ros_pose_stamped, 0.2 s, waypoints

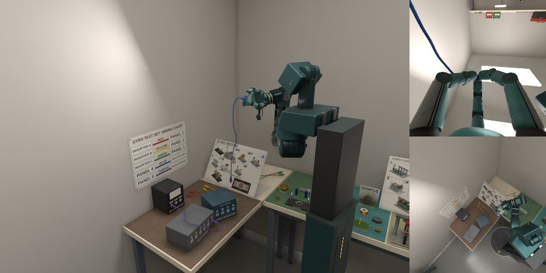R 312 24 645, -4 99 16, -86 -11 50, 8, tips 0 -11 148, 10 6 149, -13 8 151. Base. Camera -456 961 867, 72 -62 -31, -67 -75 -4
pose: {position: {x: 0.3116, y: 0.0236, z: 0.6446}, orientation: {x: -0.333, y: 0.555, z: 0.668, w: 0.367}}
gripper: {position: 0.0082}
thumb: {thumb_x: 0.0000, thumb_y: -0.0105, thumb_z: 0.1478}
index: {index_x: 0.0096, index_y: 0.0056, index_z: 0.1486}
middle: {middle_x: -0.0134, middle_y: 0.0077, middle_z: 0.1510}
base: {forward: 0.0000, left: 0.0000, turn_left: 0.000}

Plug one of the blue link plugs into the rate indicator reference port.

pose: {position: {x: 0.3381, y: 0.0771, z: 0.6515}, orientation: {x: -0.263, y: 0.496, z: 0.793, w: 0.235}}
gripper: {position: 0.0000}
thumb: {thumb_x: 0.0000, thumb_y: -0.0075, thumb_z: 0.1460}
index: {index_x: -0.0002, index_y: 0.0000, index_z: 0.1427}
middle: {middle_x: 0.0018, middle_y: -0.0011, middle_z: 0.1423}
base: {forward: 0.0001, left: 0.0000, turn_left: 0.000}
